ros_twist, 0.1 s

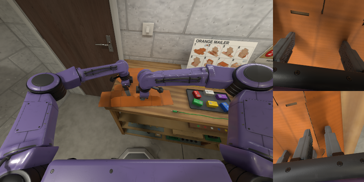R 472 -40 53, 20 3 -98, -98 2 -20, 28. L 566 57 17, 0 -14 -99, 100 0 0, 93. Base. Head 0 52. Camera 125 0 558, 61 0 -79, 0 -100 0

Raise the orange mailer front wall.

right_twist: {linear: {x: -0.080, y: 0.001, z: 0.056}, angular: {x: 0.03, y: 0.39, z: 0.01}}
right_gripper: {position: 0.028}
left_twist: {linear: {x: 0.000, y: 0.000, z: 0.000}, angular: {x: 0.00, y: 0.00, z: 0.00}}
left_gripper: {position: 0.094}
cmd_vel: {linear: {x: 0.000, y: 0.000}, angular: {z: 0.00}}
head: {pan: 0.00, tilt: 0.00}
